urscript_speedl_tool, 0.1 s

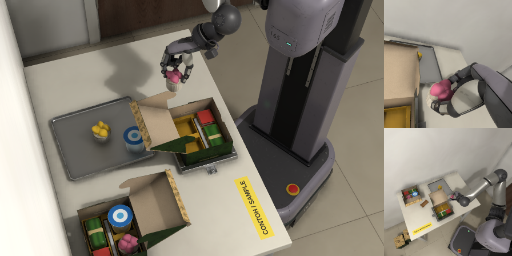R 1 1167 969, -13 93 -35, -94 0 34, 20, tips 13 15 105, 13 60 106, 5 36 61, -8 34 54. Base. Camera 1311, 3 82 57, 100 -4 0

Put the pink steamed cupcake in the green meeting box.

speedl(in_tool([-0.026, -0.068, -0.050, -0.25, 0.01, 0.65]), a=5)
rq_move(201)
set_thumb([0.000, 0.000, 0.000])
set_index([0.000, 0.000, 0.000])
set_middle([0.000, 0.000, 0.000])
set_ring([0.000, 0.000, 0.000])
set_base([0.000, 0.000, 0.00])
